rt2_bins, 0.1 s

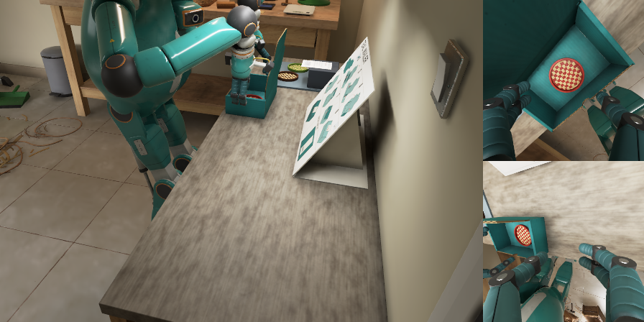R 390 -243 946, -6 38 -92, -1 -92 -38, 47, tips 0 -33 145, 12 31 146, -12 32 147. L 360 1 909, 7 -1 -100, -78 -63 -5, 101, tips 0 60 145, 12 -58 147, -12 -58 147. Base. Camera 610 -1202 1383, -18 80 -57, 97 24 2

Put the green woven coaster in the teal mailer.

0 128 128 128 128 128 128 160 128 128 128 128 128 128 128 128 128 127 144 131 128 128 128 45 128 128 128 128 128 128 128 128 128 128 128 128
